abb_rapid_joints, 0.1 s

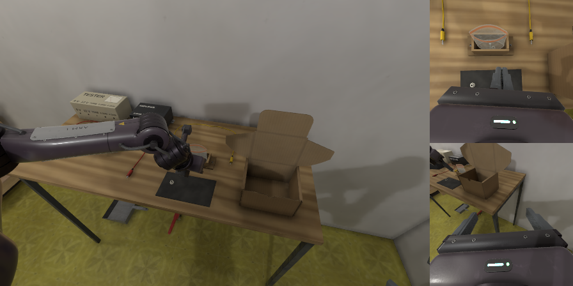R joints -5 122 -84 130 61 23 -112, 318 -363 143, 79 48 -38, 54 -84 5, 110. L joints 85 55 -97 114 -57 -31 -45, 536 181 86, 52 -7 -85, -11 -99 2, 2. Torso joints 741. Base. Head 13 44. Camera 134 17 616, 70 16 -70, 22 -97 0
T_ROB_R: MoveAbsJ [-4.8,122.4,-83.7,129.7,61.4,22.5,-112.0], vmax, fine, tool0;
T_ROB_R: g_MoveTo 110.0;
T_ROB_L: MoveAbsJ [84.8,55.0,-97.3,113.8,-57.3,-30.8,-45.2], vmax, fine, tool0;
T_ROB_L: g_MoveTo 2.3;
Set_torso [741.2];
Set_base [0.0,0.0,0.0];
Set_head [12.9,44.1];

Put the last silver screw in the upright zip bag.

T_ROB_L: MoveAbsJ [89.1,48.4,-94.4,100.5,-68.6,-17.6,-44.4], vmax, fine, tool0;
T_ROB_L: g_MoveTo 0.1;
Set_base [0.0,-0.1,0.0];
